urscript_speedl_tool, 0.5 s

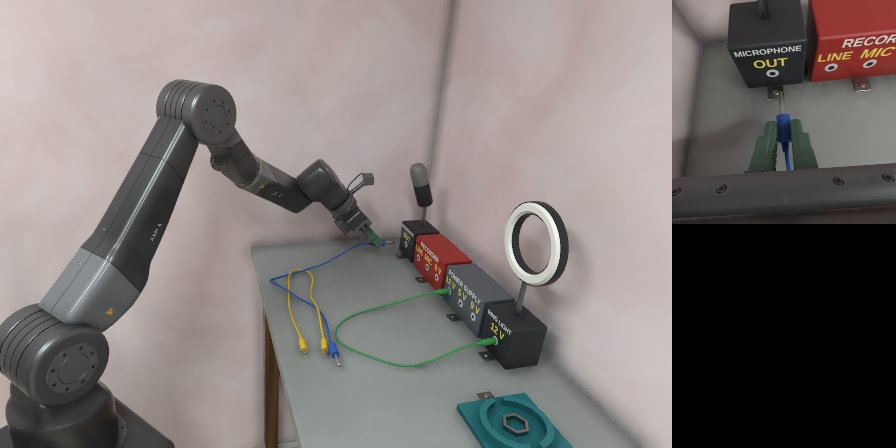R 129 496 1096, 67 73 16, 25 -1 -97, 14. Base. Camera 1373, 2 39 92, 100 -6 0

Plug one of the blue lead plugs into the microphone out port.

speedl(in_tool([0.017, -0.015, 0.049, 0.02, 0.00, -0.01]), a=5)
rq_move(255)
set_base([0.000, 0.000, 0.000])
